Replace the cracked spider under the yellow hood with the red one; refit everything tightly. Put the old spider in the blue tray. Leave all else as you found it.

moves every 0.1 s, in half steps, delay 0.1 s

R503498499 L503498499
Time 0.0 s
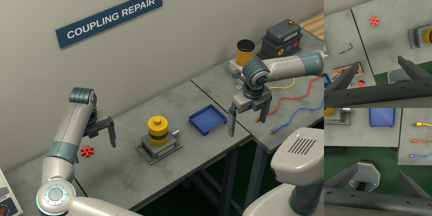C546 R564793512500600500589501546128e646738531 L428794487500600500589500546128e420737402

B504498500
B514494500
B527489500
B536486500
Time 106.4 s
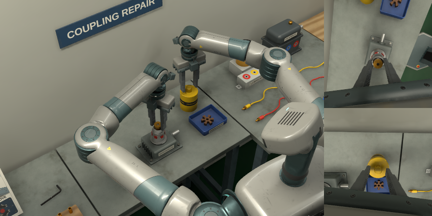C546 R515814587501600499589500546050e591749547 L483808529500600500589500455037e436745458

hold
R503498497502500501460 L501498496500500500463
R503498499502500501460
R503498499500500500461
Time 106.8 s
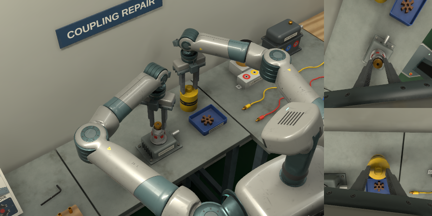C546 R515816587500600500589500546039e591750548 L483808529500600500595500468037e436745458

hold
L503498497500516500500
L503498497500554500500e504502506
L503498497500594500500
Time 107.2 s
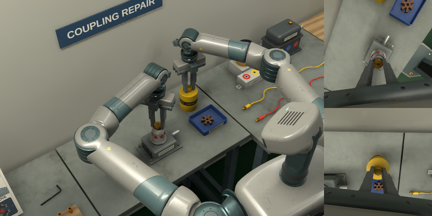C546 R515816587500600500589500546025e591750548 L482808529500600500594500466029e436745458

L503498499500618500500
L503498499500624500500e506506508
L503498499500626500500
L503498499500624500500
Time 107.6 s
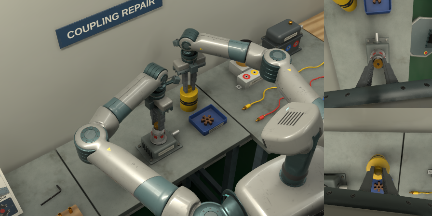C546 R515816587500600500589500546025e591750548 L483808529500600500556500417029e436746458

L501498498499626502500
L500498500499626502500e504504506
L500498500499626502500
L502498501500624500500
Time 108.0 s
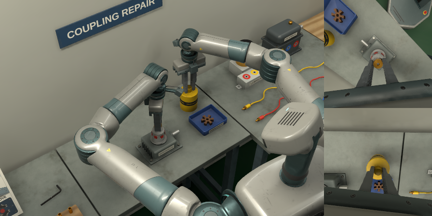C546 R515816587500600500589500546025e591750547 L483808529500600500483500401029e436747458

L502498501500624500500
L502498501500618500500e504504506
L502498501500602500500
L501498503500586500500
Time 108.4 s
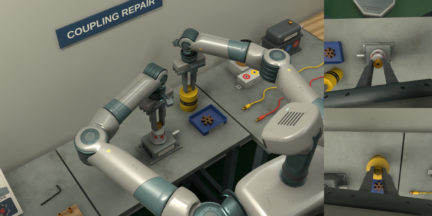C546 R515816587501600500589500546025e591750547 L483808529500600500420500440029e436748458

L501498503500578500500
L503498503502574501500
L503498503502574501500
L504498501502568501500
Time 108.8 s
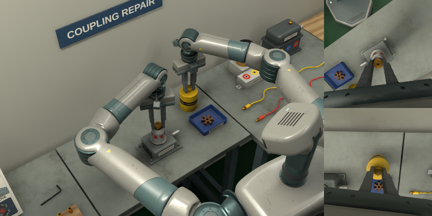C546 R515816587500600500589500546025e591750547 L482808529500600499401500486029e436748458

L503498497500484500500
hold
L501498496
hold
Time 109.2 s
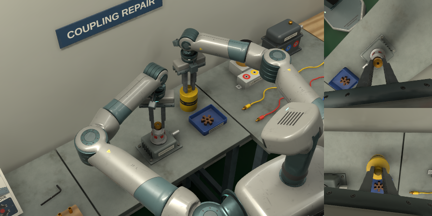C546 R515816587500600500589500546025e591750548 L482808529500600500400500494028e436749458

hold
L501498496498518499500
L501498496498538499500e503496503
L501498496500554500500
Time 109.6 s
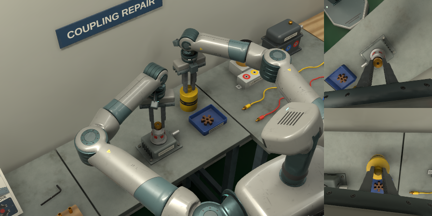C546 R515816587500600500589500546025e591750548 L482808529500600500400500492028e436749458

L501498496500554500500
L501498496500538500500
hold
hold
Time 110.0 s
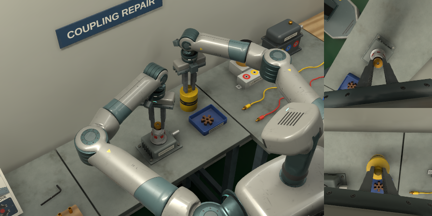C546 R515816587500600500589500546025e591750548 L482808529500600500402500521028e436748458

hold
L501498496500504500518
hold
hold
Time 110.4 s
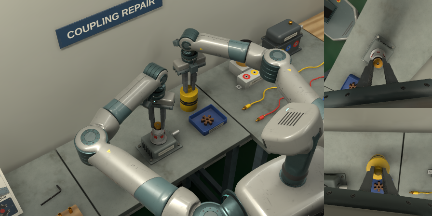C546 R515816587500600500589500546025e591750548 L482808529500600500403500523039e436748458

hold
R503494497 L502494501
R503472497 L503472499
R501444496 L497446495500500500524
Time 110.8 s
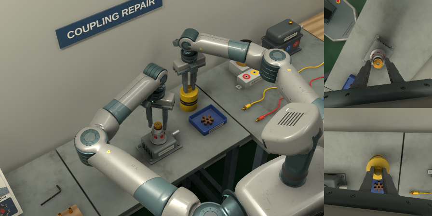C546 R515816587500600500589500546025e591750547 L482808529500600500403500525046e436749458

R496416488 L478430478500496500500
R487402475 L451432456500490500500
R474402451502500501500 L424450437500484500500
R460410430 L408468423500482500500e444490416
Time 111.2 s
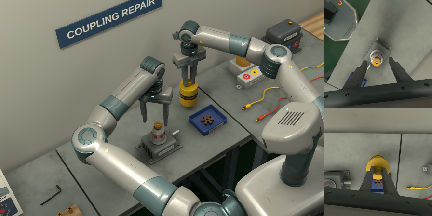C546 R515806586500600500589500546025e590744547 L480800527500600500403500523070e434744454

R452422410 L400482416498480499500e441498404
R444432401 L398484415500480500500e445496399
R444438397 L398486415499480502500
R444440397 L400484416499480502500
